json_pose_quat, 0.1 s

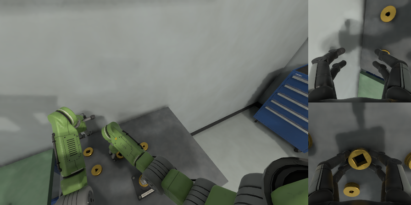R 498 128 18, 1 0 -100, -50 87 0, 45, tips 19 -30 147, 18 31 147, -18 30 147, -18 -29 147. L 607 303 199, 49 10 -87, -82 -27 -50, 70, tips 18 43 147, 18 -43 146, -18 -43 146, -18 43 146. Base. Camera 115 -14 794, 71 -14 -69, -19 -98 0
{"right": {"position": [0.498, 0.128, 0.018], "rotation": [0.003, -0.260, 0.966, 0.001], "gripper": 0.045, "thumb": [0.019, -0.030, 0.147], "index": [0.018, 0.031, 0.147], "middle": [-0.018, 0.030, 0.147], "ring": [-0.018, -0.029, 0.147]}, "left": {"position": [0.607, 0.303, 0.199], "rotation": [0.192, -0.778, 0.572, -0.175], "gripper": 0.070, "thumb": [0.018, 0.043, 0.147], "index": [0.018, -0.043, 0.146], "middle": [-0.018, -0.043, 0.146], "ring": [-0.018, 0.043, 0.146]}, "base": [0.000, 0.000, 0.000]}

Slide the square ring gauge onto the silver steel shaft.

{"right": {"position": [0.498, 0.128, 0.015], "gripper": 0.027, "thumb": [0.019, 0.001, 0.134], "index": [0.018, -0.011, 0.127], "middle": [-0.018, -0.012, 0.127], "ring": [-0.018, 0.010, 0.128]}, "left": {"rotation": [0.191, -0.778, 0.572, -0.175], "gripper": 0.071, "thumb": [0.018, 0.044, 0.146]}}
